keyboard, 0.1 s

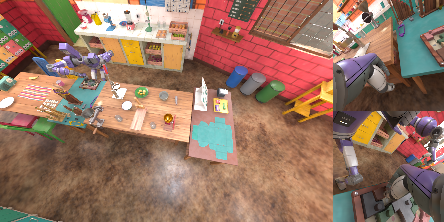R -1447 1488 1445, 11 99 -6, 85 -6 52, 2, tips 15 35 125, 16 59 125, 7 45 63, -10 43 55. L -1052 1428 1458, 0 100 0, -19 0 98, 14, tips 15 -26 125, 15 -67 125, 6 -43 75, -10 -40 66. Base. Camera 2298, -1 89 46, 100 1 0

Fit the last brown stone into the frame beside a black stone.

R> f2 x2
